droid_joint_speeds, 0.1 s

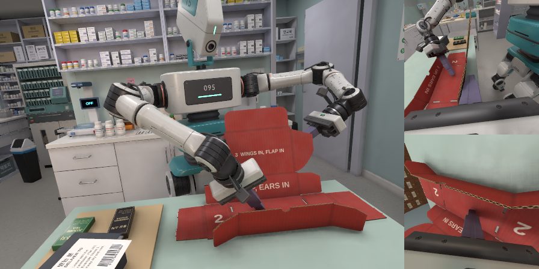R joints 94 19 -121 65 -30 59 36, 512 -13 879, -22 58 -79, -33 -80 -49, 0. L joints 103 60 -117 94 -24 64 -94, 430 151 993, -17 -82 -55, -98 21 -1, 0. Torso joints 365. Base. Camera 995 -318 1242, -92 29 -24, 32 94 -9

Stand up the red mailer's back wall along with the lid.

[-0.01, 0.00, 0.00, -0.02, 0.00, 0.01, -0.01, 1.00, 0.12, 0.20, -0.02, -0.19, -0.30, 0.37, 0.03, 1.00, 0.001, 0.000, 0.000, 0.00]
